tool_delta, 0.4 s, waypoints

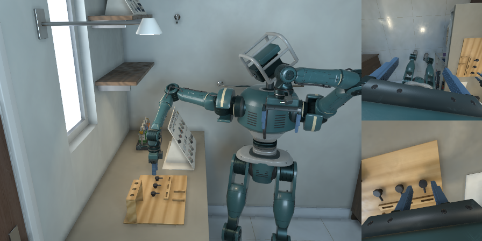R -151 812 1468, -1 100 0, 5 0 100, 45. L 376 422 1091, 0 100 0, -95 0 33, 110. Base. Camera 1683, 0 34 94, 100 1 0

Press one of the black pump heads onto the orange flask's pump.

R490500500500500499500 L500500500 B500500500
